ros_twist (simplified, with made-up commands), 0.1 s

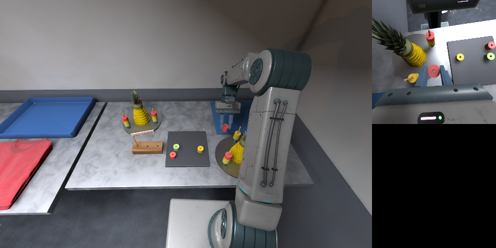R 493 -25 156, -50 -1 -87, -1 100 0, 29. Base. Camera 2 153 715, 66 3 -75, 4 -100 0

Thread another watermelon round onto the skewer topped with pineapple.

twist: {linear: {x: 0.035, y: -0.190, z: 0.093}, angular: {x: 0.00, y: 0.00, z: 0.00}}
gripper: {position: 0.020}
cmd_vel: {linear: {x: 0.000, y: 0.000}, angular: {z: 0.00}}
